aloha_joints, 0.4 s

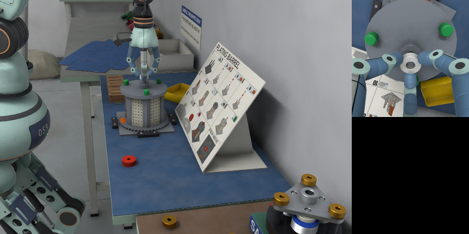R joints -8 7 118 -2 46 -91, 384 56 171, 1 0 -100, -18 98 0, 23, tips 0 -19 146, 17 10 146, -17 10 146. Torso joints 260. Base. Camera 585 -1061 556, -8 90 -43, 99 10 3
[-0.143, 0.129, 2.054, -0.026, 0.803, -1.594, 0.16, 0.000, -0.019, 0.146, 0.017, 0.010, 0.146, -0.017, 0.010, 0.146, 0.260, 0.000, 0.000, 0.000]

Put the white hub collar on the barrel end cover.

[-0.140, 0.154, 2.072, -0.027, 0.759, -1.596, 0.06, 0.000, -0.013, 0.144, 0.011, 0.005, 0.143, -0.010, 0.006, 0.144, 0.260, 0.000, 0.000, 0.000]
